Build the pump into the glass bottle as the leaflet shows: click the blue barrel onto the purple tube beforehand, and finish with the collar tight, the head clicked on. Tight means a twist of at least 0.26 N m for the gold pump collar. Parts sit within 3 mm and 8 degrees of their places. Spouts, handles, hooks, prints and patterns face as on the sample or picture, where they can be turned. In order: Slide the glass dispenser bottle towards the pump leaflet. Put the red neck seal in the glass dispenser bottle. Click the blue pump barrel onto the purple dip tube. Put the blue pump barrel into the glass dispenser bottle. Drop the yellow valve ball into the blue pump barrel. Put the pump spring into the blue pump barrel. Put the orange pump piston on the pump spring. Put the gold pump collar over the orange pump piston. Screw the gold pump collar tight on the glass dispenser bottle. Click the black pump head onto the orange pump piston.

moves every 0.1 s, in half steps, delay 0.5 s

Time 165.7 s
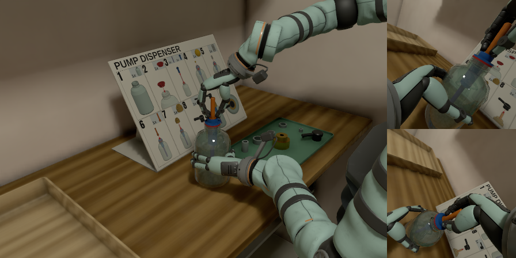C527 R512582431495600504402494519017t513525604i520554605m506555605e596530470 L510609428476524594597500525081t513516601i518418606m504418607e550587321

R505440502i500508500
R513426507500498500500i500504500m500504500
R535456522499486498500
R559498540499474498500
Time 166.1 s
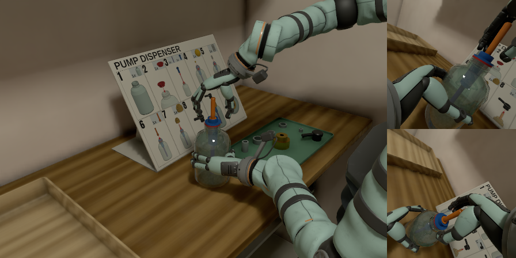C527 R512581431495600504402494519059t513502603i521574605m505574605e596530470 L510609428476524594597500525081t513516601i518418606m504418607e550587321

R572526551499470498500
R577544556498468497500
R579552555498468497500
R575552552500468496500
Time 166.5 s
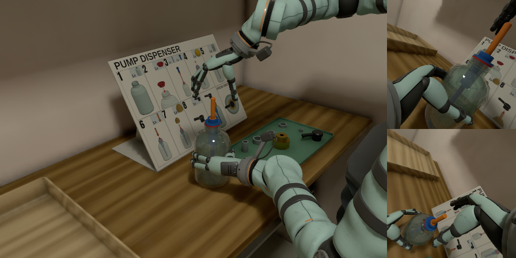C527 R515569433495600504401494514080t513493604i520586605m505585605e599522475 L510609428476524594597500525081t513516601i518418606m504418607e550587321

R575550552500468496500
R575550552498468497500
R577552551500468496500
R575552552501468497500
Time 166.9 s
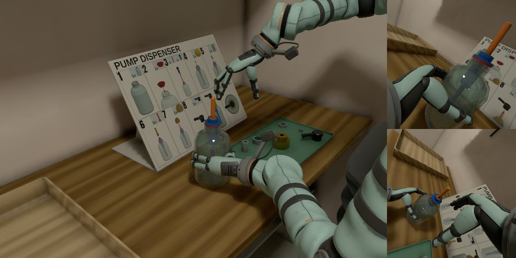C527 R529577444495600502400496493080t513493604i520586605m505585605e614524483 L510609428476524594597500525081t513516601i518418606m504418607e550587321

R574554550501468497500
R569558549501468497500
R553566537501476497500
R535570522501486497500
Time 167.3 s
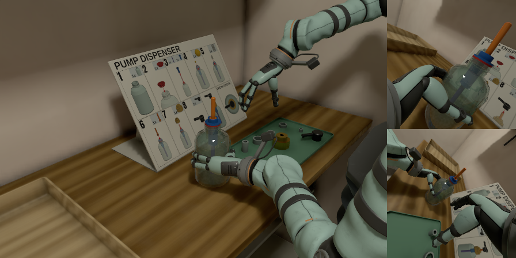C527 R546589456498600500405498469080t513493604i520586605m505585605e633525487 L510609428476524594597500525081t513516601i518418606m504418607e550587321

R519556510501492497500
R507534501
R501514497
hold
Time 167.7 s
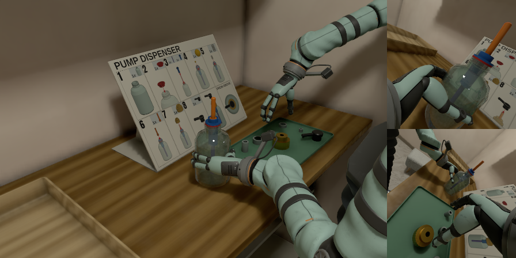C527 R563604468499600500415499447080t513493604i520586605m505585605e647529487 L511609428476524594597500525081t513515601i518418606m504418607e550587321

hold
hold
hold
hold
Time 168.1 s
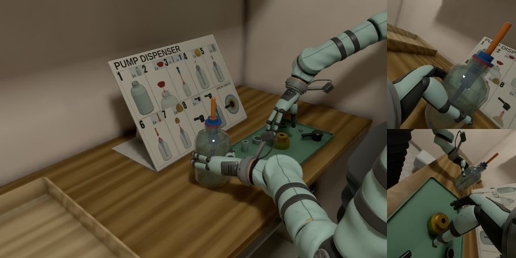C527 R566613470501600500417500444080t513493604i520586605m505585605e647535485 L510609428476524594597500525081t513516601i518418606m504418607e550587321

R498496497
hold
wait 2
R498506497t500505500i500497500m500495500 Lt499488503i499518502m500511499
R498518497 Lt499486503i499520501
